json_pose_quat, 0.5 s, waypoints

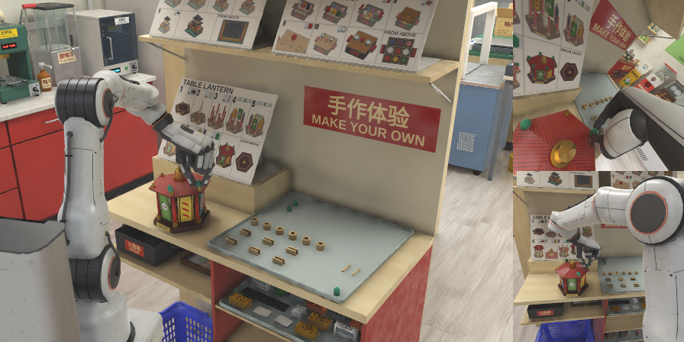R 594 -68 165, -2 -6 -100, 16 -99 5, 2, tips 22 50 176, 22 83 178, 10 64 89, -15 61 79, -31 59 72. Base. Camera -814 -572 831, 90 21 -39, 22 -97 0
{"arm": {"position": [0.594, -0.068, 0.165], "rotation": [0.028, 0.996, 0.080, -0.013], "gripper": 0.002, "thumb": [0.022, 0.050, 0.176], "index": [0.022, 0.083, 0.178], "middle": [0.010, 0.064, 0.089], "ring": [-0.015, 0.061, 0.079], "little": [-0.031, 0.059, 0.072]}, "base": [0.000, 0.000, 0.000]}

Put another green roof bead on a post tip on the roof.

{"arm": {"position": [0.594, -0.068, 0.164], "gripper": 0.007, "thumb": [0.022, 0.047, 0.176], "index": [0.022, 0.085, 0.178], "middle": [0.009, 0.064, 0.089], "little": [-0.030, 0.059, 0.073]}}
